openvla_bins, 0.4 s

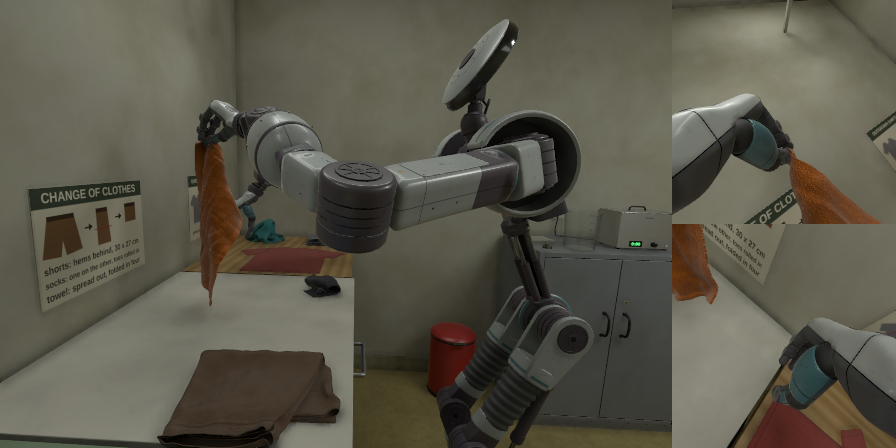R -372 39 1461, 6 98 16, -99 9 -14, 40, tips 21 28 153, 30 88 155, 6 88 154. L -368 -248 1062, -72 42 55, 41 90 -15, 0, tips 23 -47 154, 31 -64 156, 9 -59 153. Base. Camera 1291, 2 -99 -16

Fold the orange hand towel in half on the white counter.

128 128 128 128 128 128 85 128 128 128 128 128 128 128 128 128 128 128 128 128 128 128 0 128 128 128 128 128 128 128 128 128 128 128 128
